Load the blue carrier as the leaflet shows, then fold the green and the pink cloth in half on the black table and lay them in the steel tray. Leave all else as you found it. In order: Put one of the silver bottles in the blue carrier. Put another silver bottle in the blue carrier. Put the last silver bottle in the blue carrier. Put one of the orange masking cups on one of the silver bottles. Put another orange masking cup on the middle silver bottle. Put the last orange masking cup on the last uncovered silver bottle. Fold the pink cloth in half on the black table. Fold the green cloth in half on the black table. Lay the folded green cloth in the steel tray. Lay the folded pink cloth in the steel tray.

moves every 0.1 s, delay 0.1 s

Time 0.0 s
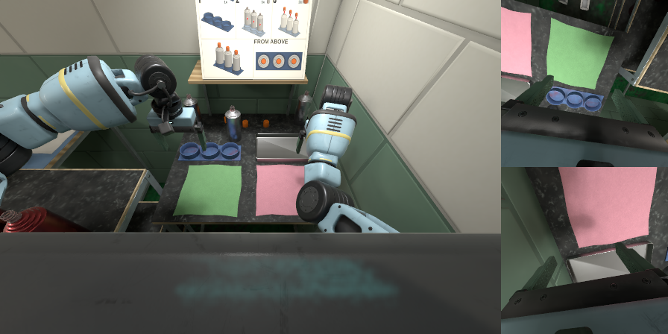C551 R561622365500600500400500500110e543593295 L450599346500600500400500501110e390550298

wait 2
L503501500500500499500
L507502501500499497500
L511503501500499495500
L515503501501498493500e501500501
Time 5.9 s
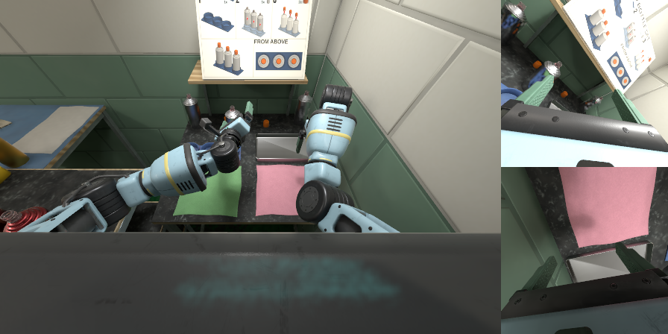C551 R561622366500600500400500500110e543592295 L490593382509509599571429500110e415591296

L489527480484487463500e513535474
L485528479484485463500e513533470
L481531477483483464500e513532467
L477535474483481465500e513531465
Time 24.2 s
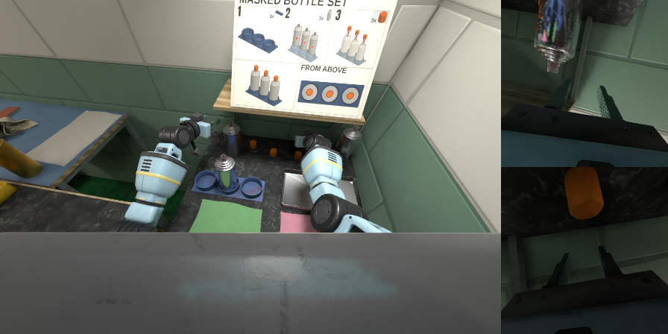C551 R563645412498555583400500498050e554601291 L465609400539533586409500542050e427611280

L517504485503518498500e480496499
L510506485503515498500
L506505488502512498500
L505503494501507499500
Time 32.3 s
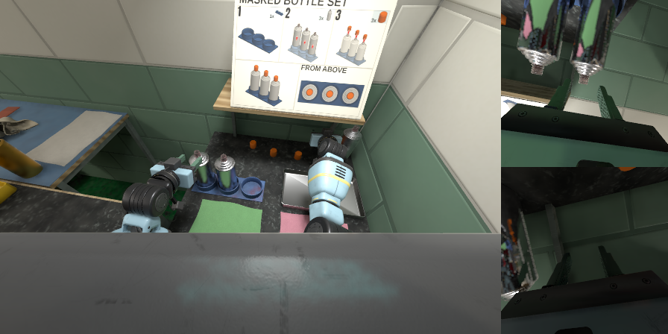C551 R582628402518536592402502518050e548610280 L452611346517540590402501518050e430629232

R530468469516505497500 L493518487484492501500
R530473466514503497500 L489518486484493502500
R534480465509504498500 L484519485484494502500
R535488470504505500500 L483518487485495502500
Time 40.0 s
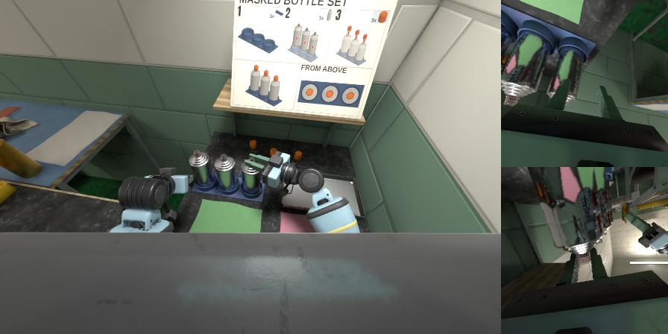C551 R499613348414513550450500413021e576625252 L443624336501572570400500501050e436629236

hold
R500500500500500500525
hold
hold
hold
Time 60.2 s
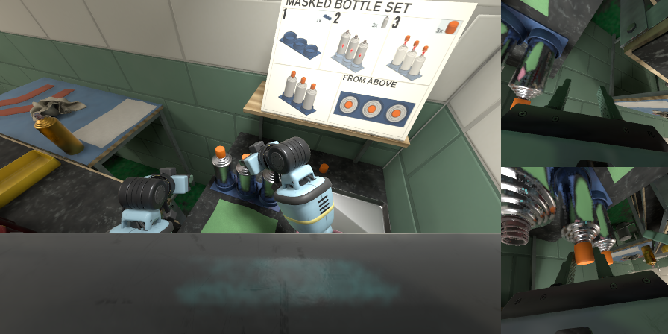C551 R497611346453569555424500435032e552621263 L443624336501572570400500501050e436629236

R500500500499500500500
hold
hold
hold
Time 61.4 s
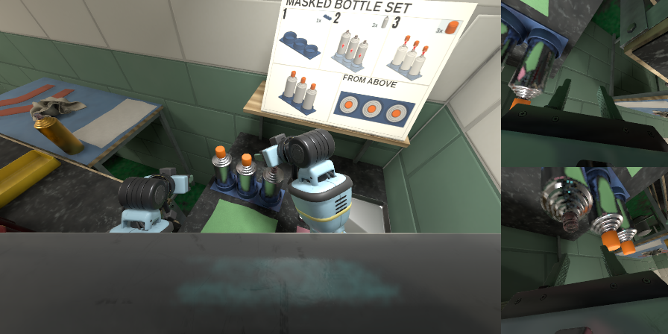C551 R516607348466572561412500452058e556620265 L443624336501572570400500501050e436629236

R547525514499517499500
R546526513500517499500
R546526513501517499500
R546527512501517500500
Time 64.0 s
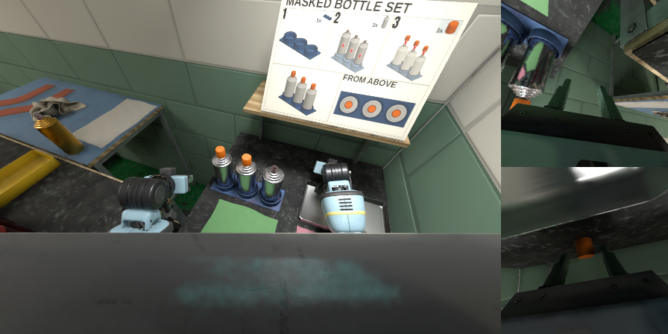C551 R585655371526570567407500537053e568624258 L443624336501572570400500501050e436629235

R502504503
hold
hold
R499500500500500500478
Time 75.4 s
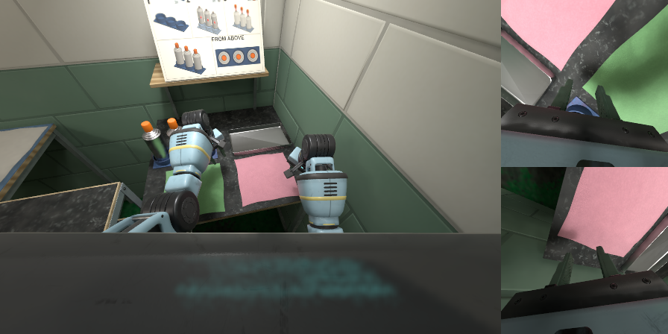C551 R546639350498597525425482563044e551619266 L469643375521597510427522435044e455597293

hold
hold
L500499500
R500501501 L501500499500499500500
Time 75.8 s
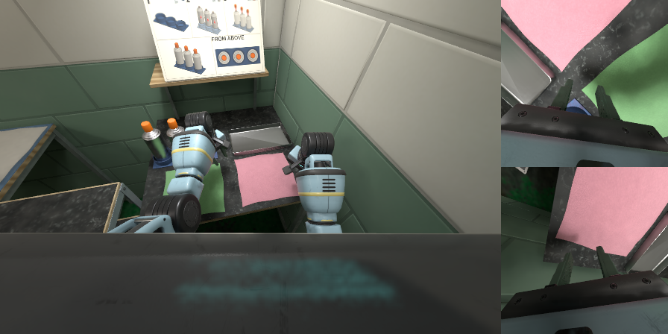C551 R546639351497597524428482567044e549618268 L470644374520597511431522431044e457598292

R500504505499505502500 L507501496500493500500e503505495
R499505509498510504500 L512502494499486500500e504508491
R498505509498510504500e498495508 L512502493499486500500e502508492
R498505507498507503500e503497506 L510502494499489499500e499507493
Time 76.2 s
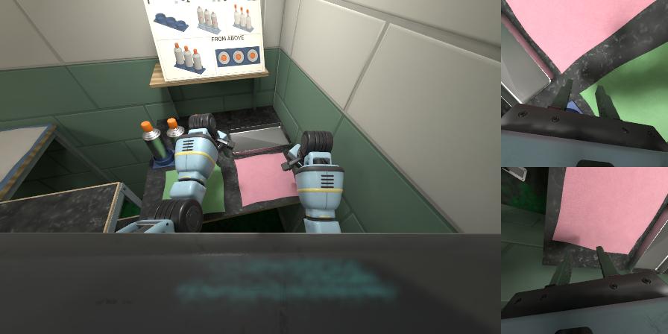C551 R546640353496597522435481573044e548617270 L473644372518597513442521422044e458600290

R499503506499506502500e505497506 L508502494499491499500e498506494
R499504506499506502500e504497506 L508502494499491500500e497506495
R500504506498506502500 L508502494499491500500e497506495
R500504506498506502500 L508502495499491500500e498506495
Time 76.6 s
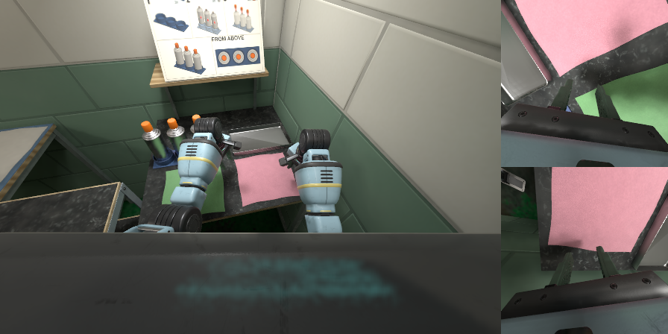C551 R545643356495598520443481580044e549615272 L477645370517598514454520414044e457603287

R499503506498506502500 L508502495499491500500e501505495
R499504505498506502500 L508502494499491500500e501504495
R498503506499506503500 L509501494499491499500e499504495
R499504506499507503500 L508502494499491499500e501503495
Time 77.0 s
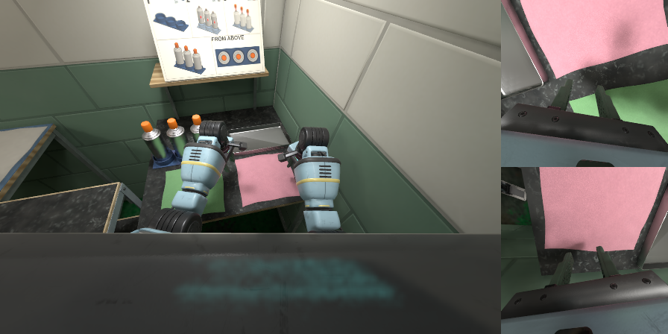C551 R545644358493598518451481585044e549614275 L481646367515598515466519408044e457605285

R499505506498507502500 L508503494499491500500e505503494
R499503507498506502500 L509501495500491500500e503503495
R500504506498506502500 L508502494499491500500e499504496
R499504506499506502500 L507502494499491500500e500503497
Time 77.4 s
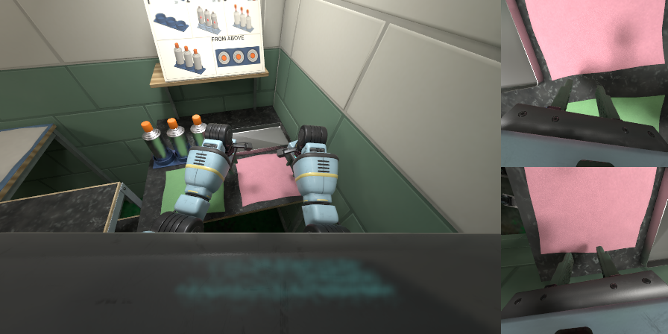C551 R544646361491598515461482590044e547611278 L484647365513598516480518404044e458607283

R498503506499506502500 L508502494499491500500e501503497
R499502506498506502500 L509501494499491500500e499502497
R500504504498505502500 L507503495499492500500
R499502504499504502500 L505501496500493500500
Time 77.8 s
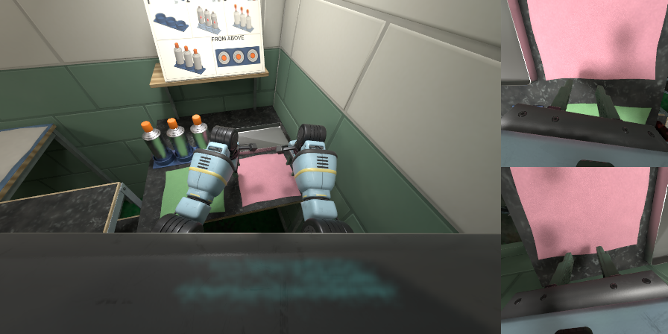C551 R544647364490599514470484594044e547609281 L488647362511598516493517402044e458608282

R499503503499504502500 L505502496499494499500
R499502503499504501500 L506501496499494499500e500501499
R499502503499504501500 L505501497500494500500e497501500
R499503504499504501500 L505501497500494500500e498501499
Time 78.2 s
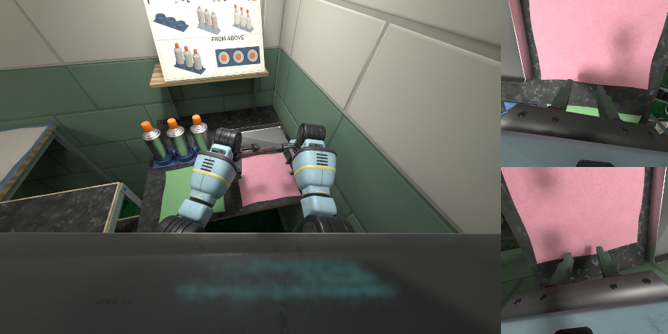C551 R544648365488598513476485596044e547608282 L490648360510598516503516401044e459608280

R500504505498503501500 L506502496499493500500
R500506505498502501500 L506504496498493500500e501500500
R500507505498501500500 L506504497498493500500e499500501
R499507505497501500500 L504505499498493500500e499499502
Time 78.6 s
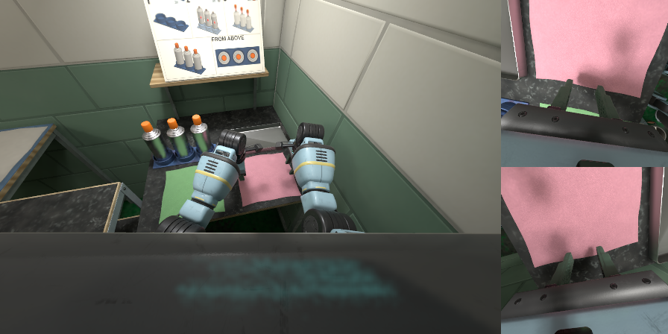C551 R543651367487599510480487597044e547605285 L493649359509598515513514402044e459609280

R499510507496501499500 L503512502495495499500e502492508
R499513507495500499500 L502518506493498498500e503486514
R499510504496500499500 L501514505495500499500
R500505501 L500507502498500500500
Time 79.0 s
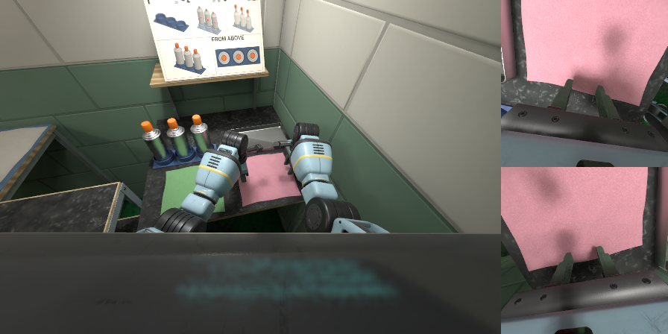C551 R543655370489599504480494598044e549601290 L494655360509599508519507402044e459605284

R500502500
L500500499
hold
hold
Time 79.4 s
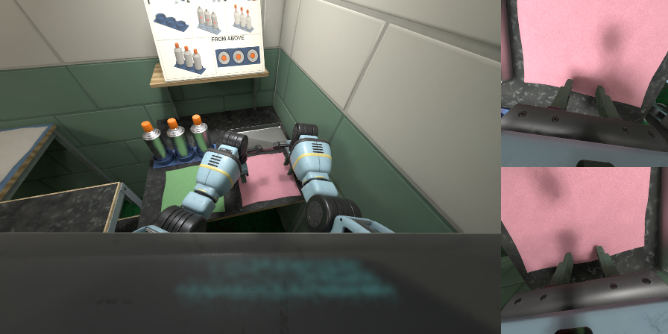C551 R543656370489599504481494598044e549599291 L494656360509599507519506402044e460604285

hold
hold
R499503498499500500500 L501502500498500499500
R498507496495501500500 L503506500495500499500
R497510496495501500500 L504508500495501499500
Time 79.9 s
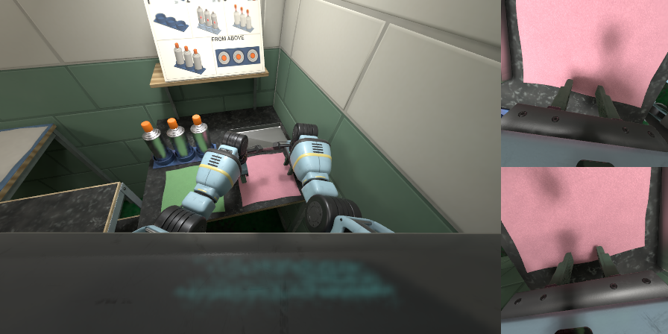C551 R543657370489599503481495598044e549599291 L494656360509599506519504402044e460604285

R498509499 L502508500
R499508499499500500500 L501507499
R500505500 L501505500
L501504500
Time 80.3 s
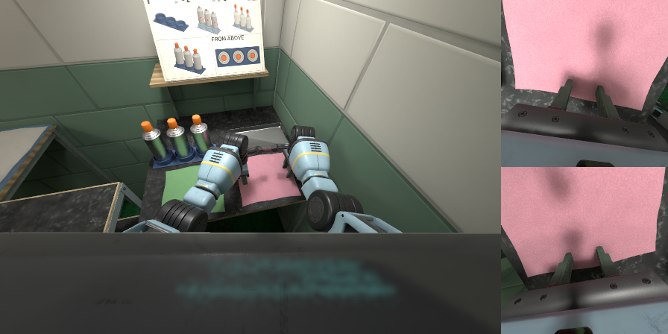C551 R542660369489599498481500598044e550597293 L495660360510599502518500402044e461601288

R500504499500500500500 L501504500
hold
hold
R499503500500500500490 L501503500500500500490
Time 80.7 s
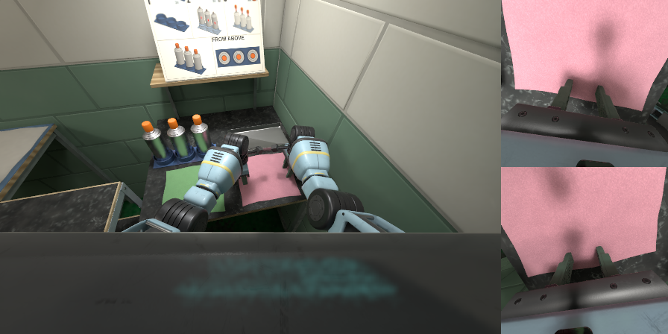C551 R542660369490599498482500598044e550597294 L495660361510599502518500402044e461601288

L500502500500500499490
hold
hold
R500502500500500500490 L500502501500499500491
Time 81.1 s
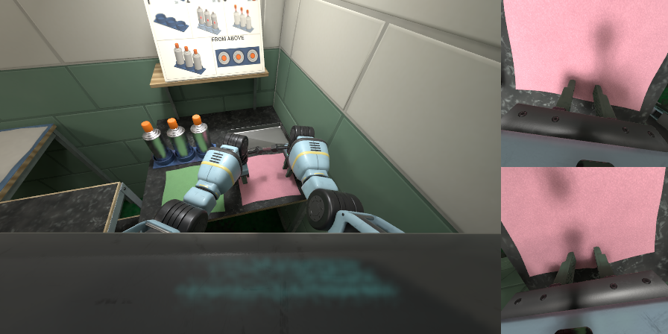C551 R542660369490599498482500598035e550597294 L495660360511599502518500402035e461601288

R500502500500500500490
L500502500
hold
R500503501501500501492 L500503500500500500490
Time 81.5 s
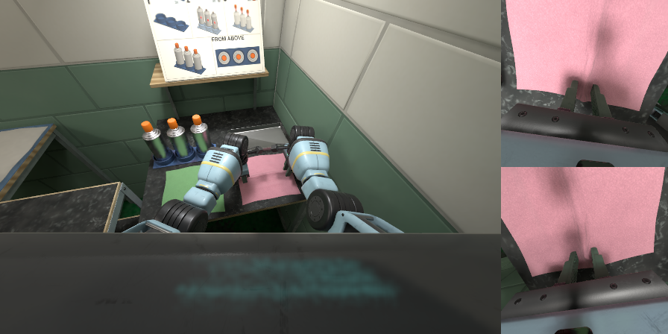C551 R542660369490599498482500598025e550597294 L495660360511599502519500402026e461601288

L500503500500500500490
R500503500
hold
R500504500500499500491 L500503500499500500493
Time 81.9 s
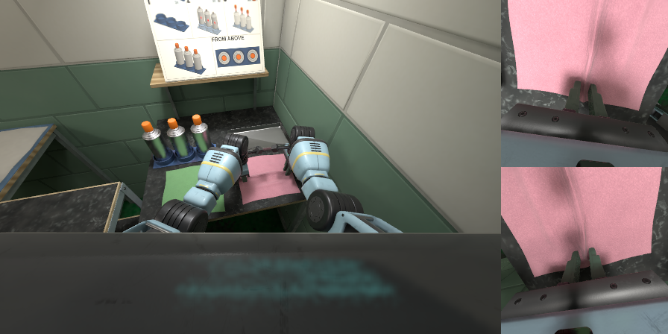C551 R542660369489599499482499598018e550597293 L495660361511599502519500402016e461601288

hold
hold
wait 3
R500502500500500500495 L499503500500500500495
R500499501 L499499500501500501500
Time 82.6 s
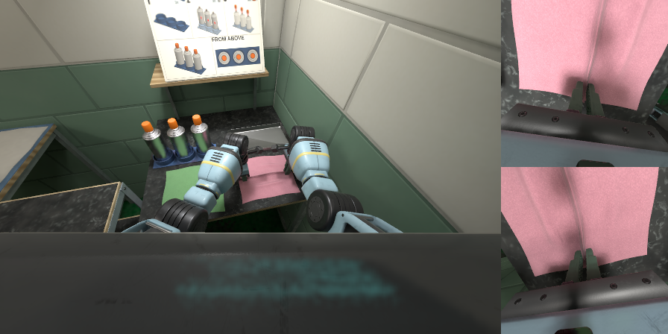C551 R542660369489599498481499598008e550597294 L495660361511599502519500402009e461601288

R499486503505500501500 L499486502505500502500
R499469506511500502500 L498470505511500502500e492513490
R498458508515501503500 L498459507514500503500e487511492
R497456514516501503500e500510490 L497457511515500504500e490505497
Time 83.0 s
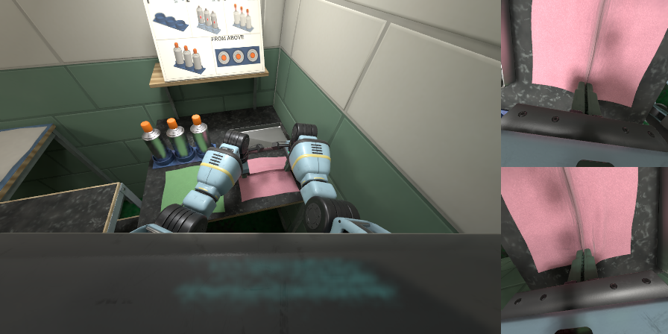C552 R541653370488599506481492598002e548601289 L495653361509599510519509402003e459604285

R496459524514500502500e505499502 L495459522515500503500e494496506
R495462533513500502500 L494462532513500503500
R493464538513500503500 L493464538513500503500
R492470539513500503500 L493469539513500503500
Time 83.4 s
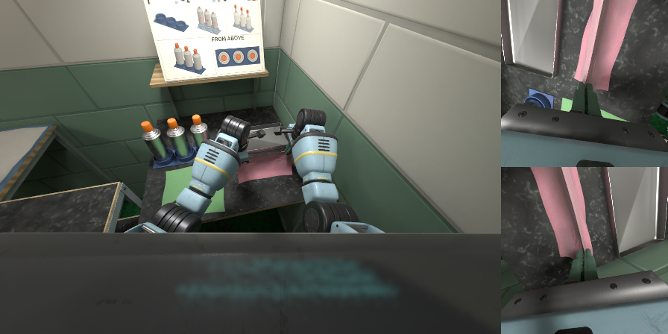C551 R540635380484595528483469594002e548601290 L493635370504595532518531406003e456603287

R493487537512500502500 L492486538512500502500
R495506531510500501500 L493505533510500502500
R499521509504500501500 L497520511504500501500
R504527486499500500500 L503527486499500500500
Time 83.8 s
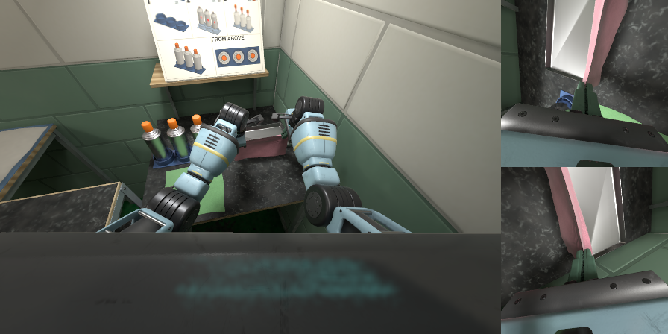C551 R537628396481588544484453587002e548594296 L490628387501588548516547413003e456597293

R506530473496500499500 L505529472497500499500
R505528470496500499500 L505528470496500499500e496521481
R505528471496500499500 L505529471495500499500
R505529471495500499500 L505530471495500499500
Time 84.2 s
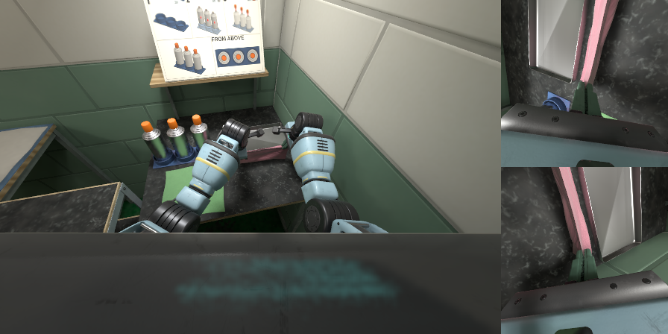C551 R538640387482589541484456588002e548602289 L492639378502589545516544412003e455605286

R506528471495500499500 L505529471495500499500
R506527472495500499500 L505527471495500500500
R505525475496500499500 L505524474496500500500
R504521479497500499528 L504520479497500499528
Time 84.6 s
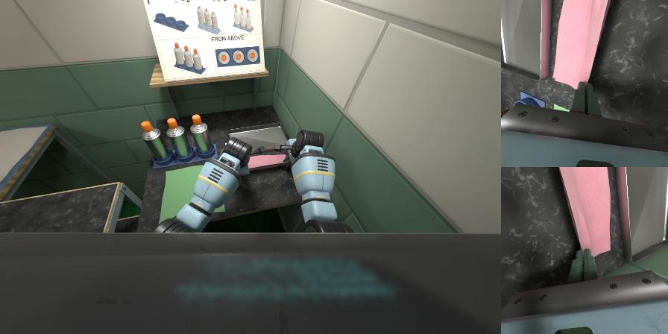C551 R541652374483592534483463591002e548610279 L494652365503592538517537409003e455612278

R503512484 L503511485
R502502489499500500500 L502503489499500500500
R501496492499500500500e504504495 L502496492
R501493493498500500500e508504497 L501493493499500500500
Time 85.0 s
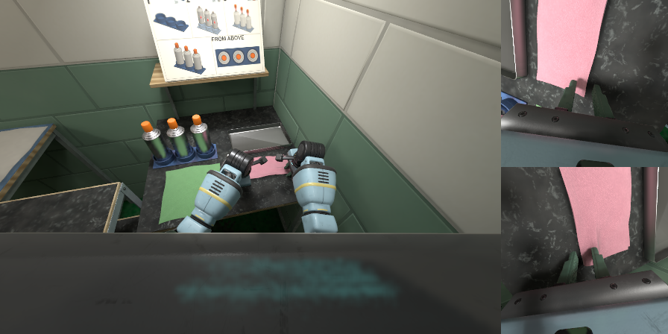C551 R542657367483593532483465592030e547615273 L495657358504593536517535408031e455615272

R501487493498500499500e509502500 L502487493498500500500
R501483493497500499500e505500502 L501483493496500500500
R500487496 L501487497
L500497498
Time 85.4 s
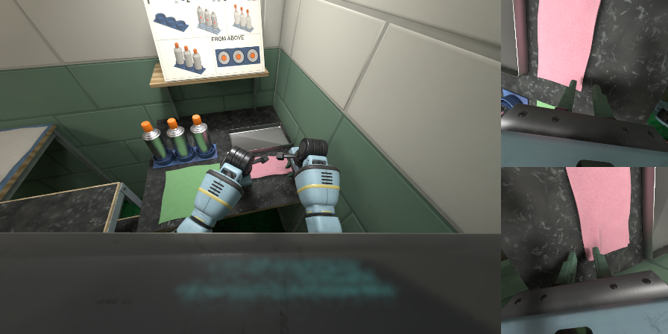C551 R543651364484594529483468593030e550615273 L496651355504594533517532407031e455615272

L500500500
hold
hold
hold
Le493499503
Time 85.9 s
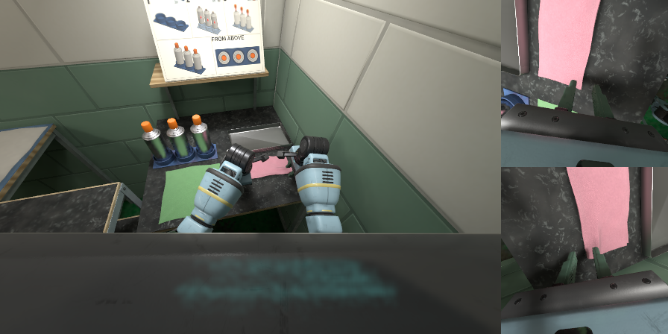C551 R543651363484595528483469594030e550615273 L496650354504595532517531406031e456615272

Le488499506
hold
hold
hold
